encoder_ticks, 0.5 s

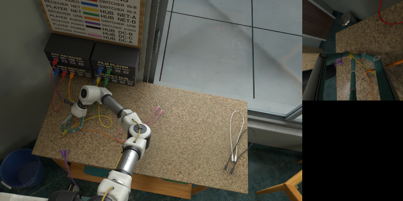R joints 63 18 -90 62 -69 74 -101, 445 112 53, -45 45 -77, 55 -54 -64, 15, tips 0 -20 199, 6 8 198, -9 8 198. Torso joints 448. Base. Camera 15 -292 1419, 45 -3 -89, 11 -99 8
2762,2248,1029,2757,1261,2886,905,15,0,-20,199,6,8,198,-9,8,198,448,0,0,2048

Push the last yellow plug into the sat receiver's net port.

2771,2252,1032,2764,1265,2896,911,12,0,-20,199,-8,7,193,5,6,194,448,0,0,2048
